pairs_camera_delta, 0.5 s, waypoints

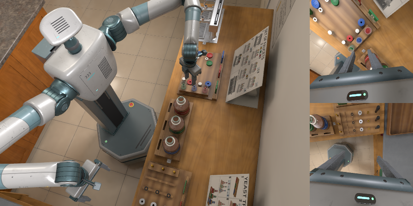R -242 340 955, 14 44 89, -52 80 -31, 128. L 208 -135 1331, 14 45 88, 58 69 -44, 50. Base. Camera 1345, -14 -44 -89

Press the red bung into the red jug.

R: position x=+0 y=+0 z=+0 rotation rx=-0.1 ry=+0.0 rz=+0.0 | L: position x=+31 y=-52 z=+108 rotation rx=-2.1 ry=-8.1 rz=-15.6 | base forward=+0 left=+0 turn_left=+0.0
